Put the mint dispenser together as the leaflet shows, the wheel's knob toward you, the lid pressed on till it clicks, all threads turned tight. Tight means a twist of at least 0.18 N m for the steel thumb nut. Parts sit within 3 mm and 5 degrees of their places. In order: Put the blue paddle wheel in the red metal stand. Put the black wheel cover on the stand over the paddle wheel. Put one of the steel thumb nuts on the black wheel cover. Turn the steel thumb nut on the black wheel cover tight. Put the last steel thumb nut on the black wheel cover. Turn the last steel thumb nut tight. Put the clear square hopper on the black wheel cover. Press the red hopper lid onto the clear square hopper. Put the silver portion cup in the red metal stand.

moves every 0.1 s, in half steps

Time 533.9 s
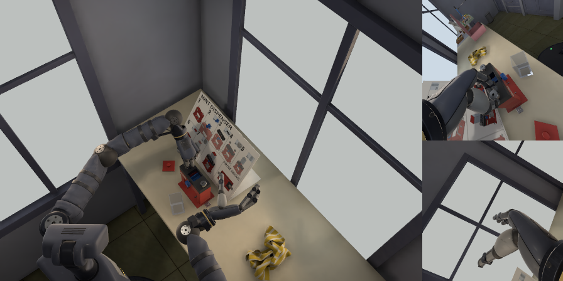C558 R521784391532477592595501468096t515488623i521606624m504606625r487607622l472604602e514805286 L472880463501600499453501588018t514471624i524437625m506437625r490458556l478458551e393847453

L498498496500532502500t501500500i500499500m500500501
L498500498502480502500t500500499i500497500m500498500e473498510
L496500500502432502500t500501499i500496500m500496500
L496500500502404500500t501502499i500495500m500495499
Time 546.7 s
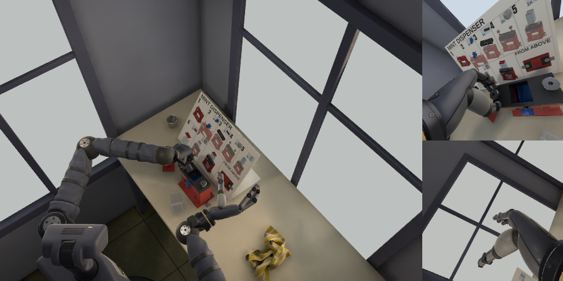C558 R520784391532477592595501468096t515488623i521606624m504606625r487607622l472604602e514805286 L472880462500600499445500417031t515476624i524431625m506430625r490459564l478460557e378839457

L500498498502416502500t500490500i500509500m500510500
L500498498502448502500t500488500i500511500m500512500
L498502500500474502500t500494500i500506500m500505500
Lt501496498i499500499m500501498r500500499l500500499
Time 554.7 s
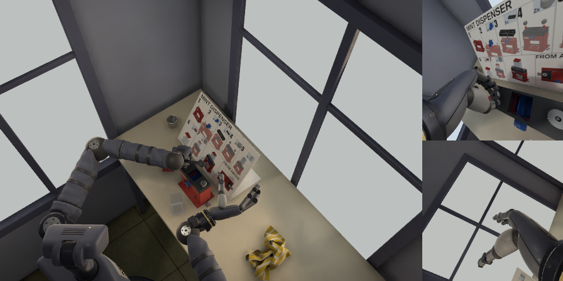C558 R521784391532477592595501468096t515488623i521606624m504606625r487607622l472604602e514805286 L472880463501600500486500401019t514472626i525437627m506437627r490460566l479461560e388836454

Lt502490496i499501498m500502496r500500497l500500498
L498502498t503485494i498504497m500505495l501500497
Lt502487496i499506498m500505497r500500497
L500500500500506500500t502491498m500504499r500500497l501499497
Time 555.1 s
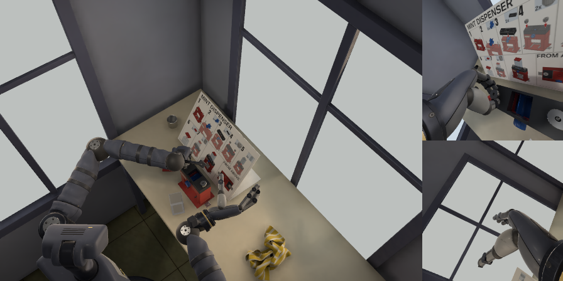C558 R520784391532477592595501468096t515488623i521606624m504606625r487607622l472604602e514805286 L471880462500600500486500401019t515469624i524435625m506437624r490460563l479461557e389836453

L500498500500522500500r500500497e480494506
L500498500498544500500r500500497l500500498
L500500500498574500500t501491498i499506499r500500497l500500498
L500500500500596500500e423516520
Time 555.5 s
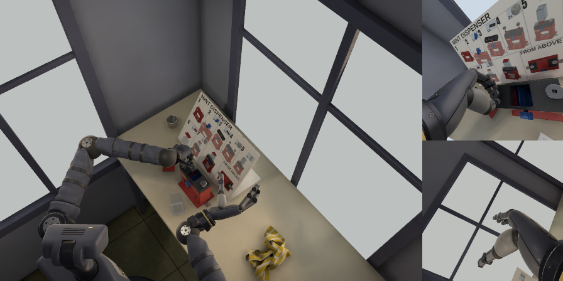C558 R520784391532477592595501468096t515488623i521606624m504606625r487607622l472604602e514805286 L471880463499600500455499411019t516470624i524435625m506437625r490460560l479460554e380836456

L500500498500604498500r500499498l500499498
L500500498500602498500t500489497i499507498m500504499l500499498e443510509
L500500498500596500500t500488497i499508498m500505499r499499498
L500500496500590500500t501487496m500506498r499499499
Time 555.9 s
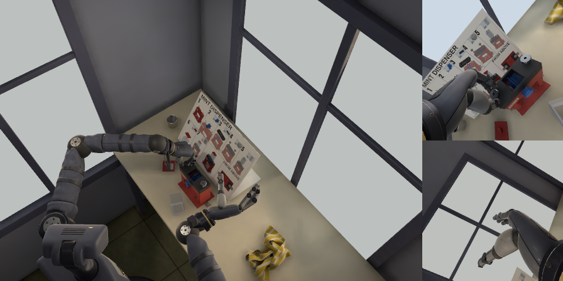C558 R520784391532477592595501468096t515488623i521606624m504606625r487607622l472604602e514806286 L471880463499600501403500474019t515469624i524435626m506437625r490459557l478459552e369839458

L500500496498588500500l500499499
L500500498498588500500r500498499e522522498
L500500496498590500500i498508497
L500500496500596500500e565514491
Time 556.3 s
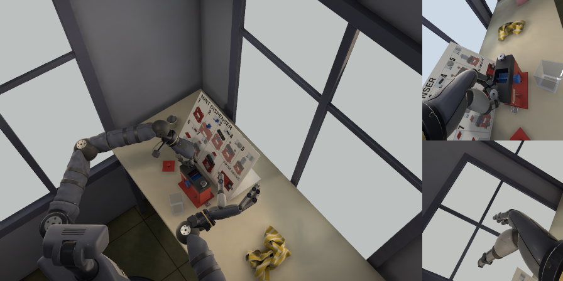C558 R520784391532477592595501468096t515488623i521606624m504606625r487607622l472604602e514806286 L472880463500600500408500539018t515469624i524435625m506437625r490457556l478458551e373844458

L500500496500602500500
L498500496500604500500
L498500496500598500500t501490497i499506498m500505498
L498498496500560502500t501496499i500502500m500502500
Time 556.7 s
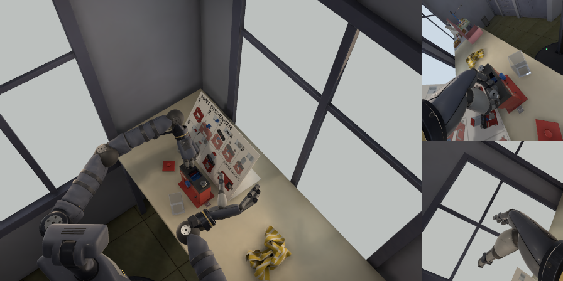C558 R521785391532477592595501468096t515488623i521606624m504606625r487607622l472604602e514805286 L472880463501600499456501590019t515471624i523436625m506438625r490457556l478458551e394845452

L496498496500512502500t500501500i500499500m500499500
L496500498502460502500t500501500i500497500m500497500e448502522
L496500500502418502500t500501500i500495500m500496500
L496500500500398502500t501502499i500495500m500495500e391498535
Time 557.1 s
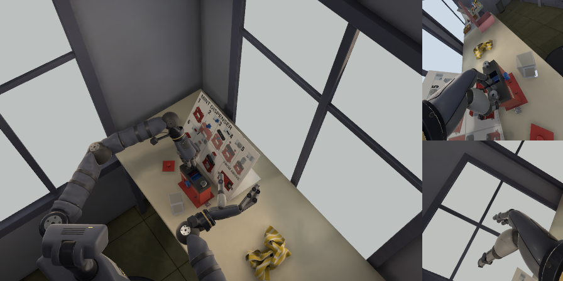C558 R520784391532477592595501468096t515488623i521606624m504606625r487607622l472604602e514805286 L472880463499600500427499568025t515473624i523432625m506434625r490457556l478458551e387845455

L498500500500394500500t500502500i500498500
L500500498500400498500t500502500m500497500r500501501l500501501
L500500498500406498500t500502500r500502504l500500503
L500498500502412498500r500501504l500501504
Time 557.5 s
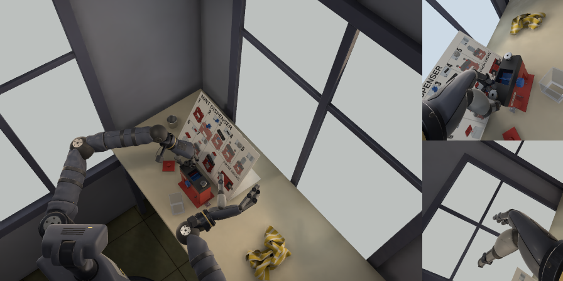C558 R520784391532477592595501468096t515488623i521606624m504606625r487607622l472604602e514805286 L472880462499600500400499501030t515476624i523431625m506430625r490459559l478458553e370842458

L500498500502414498500i500499500r500501507l501503504e482458497
L500500498500412500500m501500500l501502505e506478498
L500500498500406500500r500501505e528504498
L502500500500398500500r500500502
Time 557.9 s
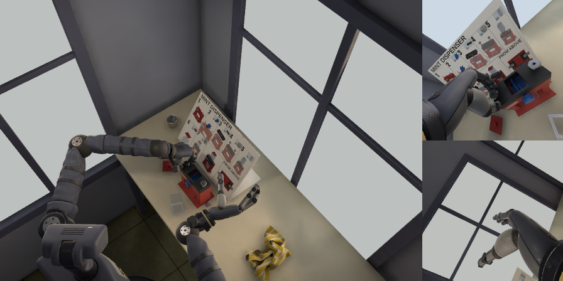C558 R520784391532477592595501468096t515488623i521606624m504606625r487607622l472604602e514805286 L471880462500600500422500438031t515476624i523430625m507430625r490460565l479461558e370838458

L502500500500392500500r500500501l500500501
L502498500500390500500m500502500r500500501l500500501
L500500500500414502500t500491500i500508500m500510500e572482478
L500500498500448502500t500489500i500510500m500512500
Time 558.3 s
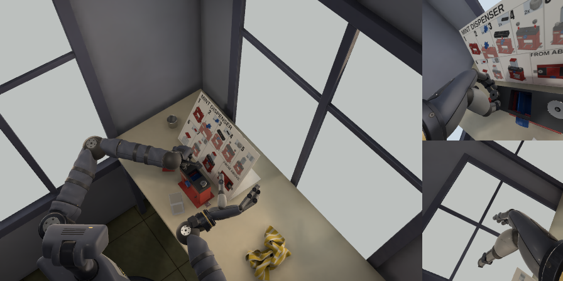C558 R521785391532477592595501468096t515488623i521606624m504606625r487607622l472604602e514805286 L472880463501600500479500402022t515472624i523434625m507436626r490460566l478461559e385835454

L498500500500474502500t500490500i500511500m500505500
Lt501500500i500498500m499502499
L498502498t502495498i499499499m499504497r500500498l501500499
Lt502489496i499502498m499507496r500500497l501500497
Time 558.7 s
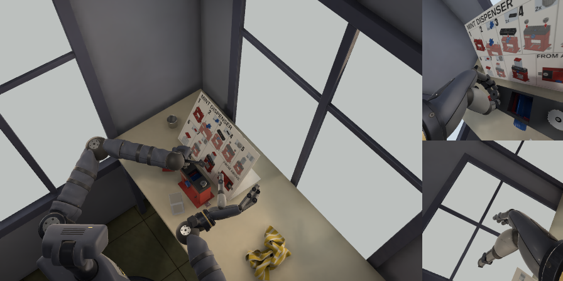C558 R520784391532477592595501468096t515488623i521606624m504606625r487607622l472604602e514805286 L472880462500600500486500401020t515471624i523435625m506437625r490460565l479461559e388834453

Li499505498m500506497
Lt501489497i499507499m500507498r500500497l501500497
L500500500500506500500t501485496i499508498m500509497r500500497
L500500500500522500500t502478493i499512497m499513495r500500497l500500498
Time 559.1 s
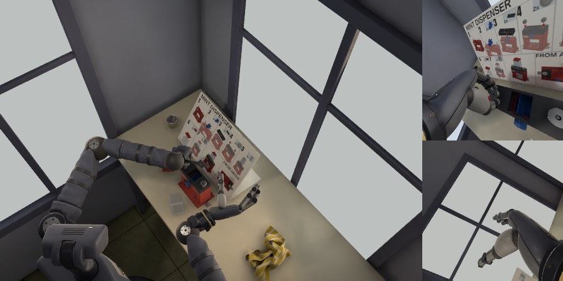C558 R520784391532477592595501468096t515488623i521606624m504606625r487607622l472604602e514805286 L472880462500600500482500402018t515470624i523436625m506438625r490460562l479461555e388834453

L500500500500546500500t502477492r500500497l500500498
L500500498500576500500t502476491i498512496m500513494l500500498
L500500498500598500500t502475491i498512496r500499497l500499498e421516521
L500500498498602498500i498513496l500499498
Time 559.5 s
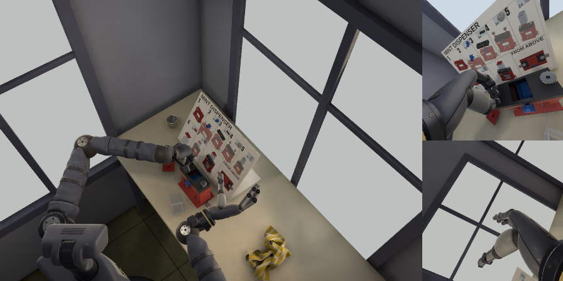C558 R520784391532477592595501468096t515488623i521606624m504606625r487607622l472604602e514805286 L471880463499600500430499428017t518469624i524436625m507439625r490460558l479460553e376837457

L500500498498598498500t500475491
L502500496500596498500t498475491r499499499l500499499
L501500494500594500500
L501500494500592500500t494476490i498515495m499512495r500499499l500499499
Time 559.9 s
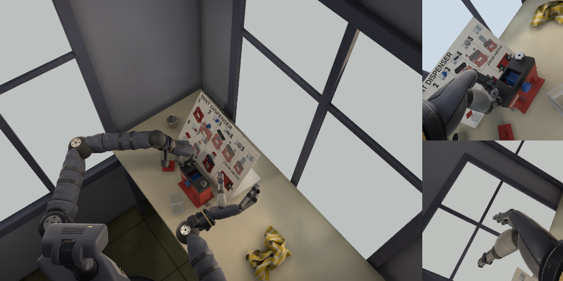C558 R520784391532477592595501468096t515488623i521606624m504606625r487607622l472604602e514805286 L471880464499600500400499490016t522468624i524434626m506440625r490459557l478459551e368842458

L501500492498590500500
L501500490498594500500t491476490m500509496r500499499
L499498488498600500500t494477491i497518494m500507497r499499499
L499498486498604502500t499477491i497521493
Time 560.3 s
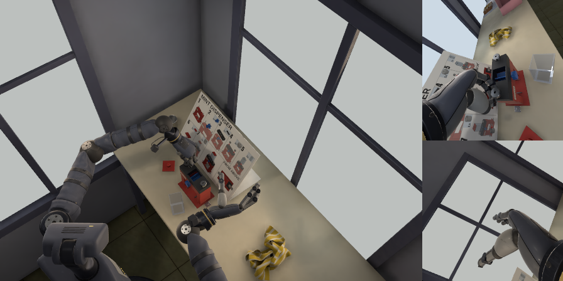C558 R521785392532477592595501468096t515488623i521606624m504606625r487607622l472604602e514805286 L472881465501600500418500557006t509461621i524433626m505448622r490458556l478458551e378847457

L495498484500606502500t505481493i497522492m500503499
L491498483500600502500t508484494i497523492r500499500
L487496487498564502500t511483494i497516495m500505498
hold
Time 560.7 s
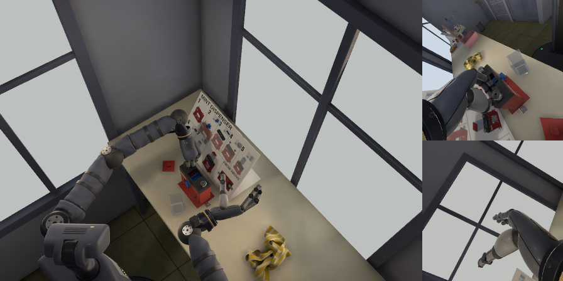C558 R522785391532477592595501467096t515488623i521606624m504606625r487607622l472604602e514805286 L474881463502600500461501592000t506459621i523439625m505451621r490457556l478458551e399846450

L480496496500506504500t511480493i498514496m500505498
hold
L492496499500500500500
R490496497 Lt512481493i498516495m500506498
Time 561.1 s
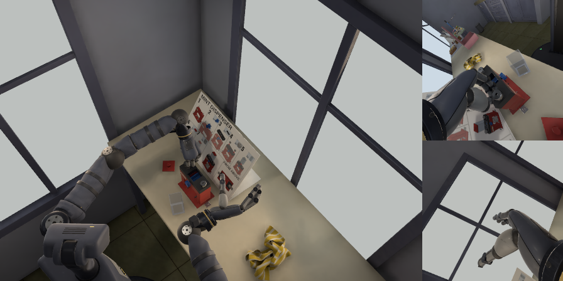C558 R521785391532477592595501468096t515488623i521606624m504606625r487607622l472604602e514805286 L474881463503600499461501592000t506456620i524439626m506450622r490457556l478458551e400845449

Lm499508497
L488498501500500502500
Lt510484494i497514495m499512494
hold
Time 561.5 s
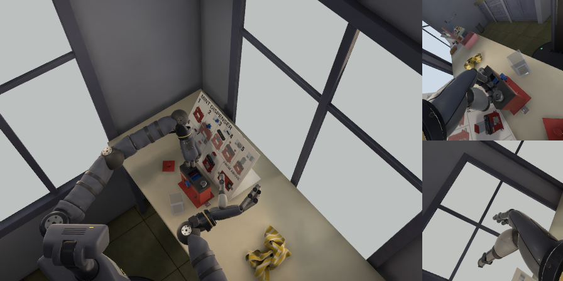C558 R521785391532477592595501468096t515488623i521606624m504606625r487607622l472604602e514805286 L475880462504600500462502592000t507454620i523442626m507446625r490457556l478458551e400845449

hold
L496498500500500500500t510484492i498515494
hold
Lm496512494
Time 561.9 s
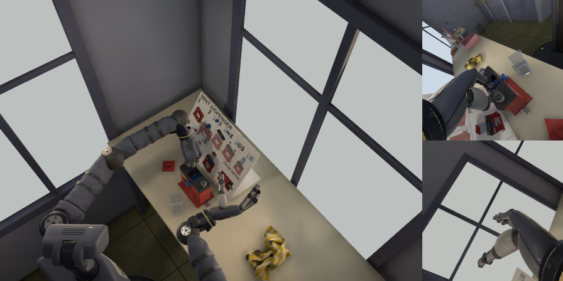C558 R521785391532477592595501468096t515488623i521606624m504606625r487607622l472604602e514805286 L475880462504600500462502592000t509453620i523445625m509445626r490457556l478458551e400845449

Lt508486492
Lt507488493
Lt506490494
R496498502
Lt505497498i498507497m501508496r500501501l500500501
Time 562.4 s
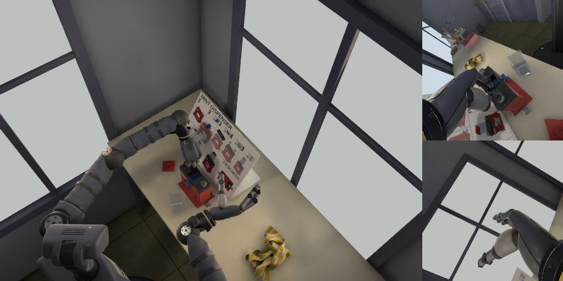C558 R521784391532477592595501468096t515488623i521606624m504606625r487607622l472604602e514805286 L475880461505600500462502592000t512450618i523446625m504445626r490457556l478458551e400846449

Lt504513503i500495500m501494499r500501502l501503503
Lt503526505i501486501m501484501r500503506l501502505
Lt504530506i501485501m501483501r500502508l501502507
Lt505532507i500488501
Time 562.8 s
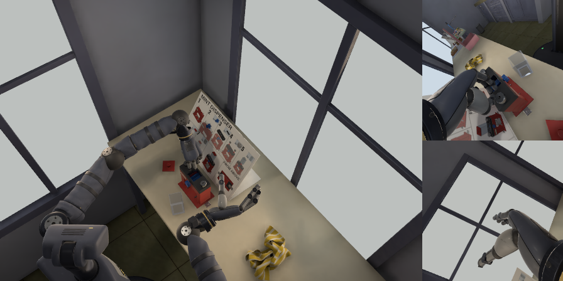C558 R521784391532477592595501468096t515488623i521606624m504606625r487607622l472604602e514805286 L476879461505600500462502593009t511457618i524434626m506432627r490460562l479461556e400845449

Lt507532507i500495500r500500504
Lt508533506i500499500m500500499l500500501
Lt509534505l500500501
L483510517t510534504
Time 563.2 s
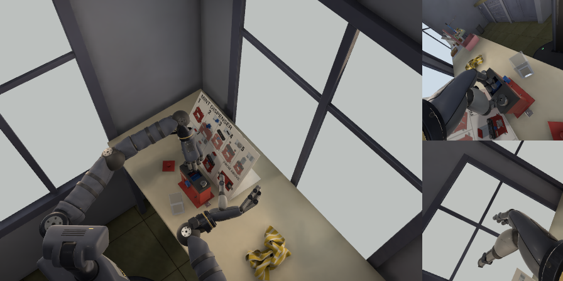C558 R521784390532477592595501467096t515488623i521606624m504606625r487607622l472604602e514805286 L477879460505600500463502593020t512463620i524429626m506428626r490460566l479461559e401845449

Lt511535504
Lt512535504
Lt513535504m500501500
Lt513536504
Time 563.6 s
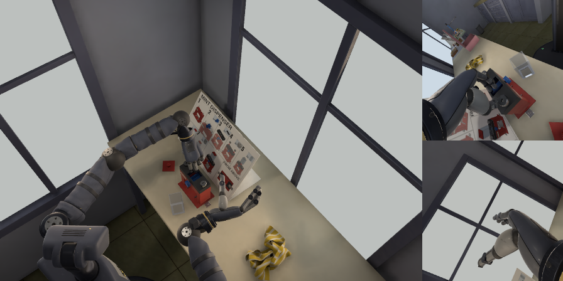C558 R521784390532477592595501468096t515488623i521606624m504606625r487607622l472604602e514805286 L477879459505600500463502593022t513466621i524430626m506429626r490460566l479461560e401845449

Lt514536503
Lt514537502
L479512518501496510500t515537501
L492504499499498508500t505508500
